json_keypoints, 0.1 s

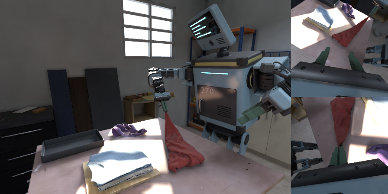R 348 -177 1028, 16 59 -79, 97 -26 1, 3. L 474 337 1162, 17 -68 -71, -97 -25 1, 60. Base. Camera 976 533 1330, -54 -81 -22, -83 56 -2
{"right": {"points": [329.0, -247.7, 1123.1, 337.1, -174.5, 1027.7, 359.3, -180.4, 1027.8]}, "left": {"points": [454.2, 419.4, 1247.5, 435.3, 327.4, 1162.8, 513.1, 347.1, 1162.0]}, "base": [0.0, 0.0, 0.000]}

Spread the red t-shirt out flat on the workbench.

{"right": {"points": [318.6, -270.7, 1103.2, 323.4, -198.8, 1006.5, 348.1, -204.6, 1006.7]}, "left": {"points": [454.1, 419.3, 1247.7, 435.2, 327.3, 1163.0, 513.0, 347.0, 1162.2]}, "base": [-0.1, -0.1, 0.000]}
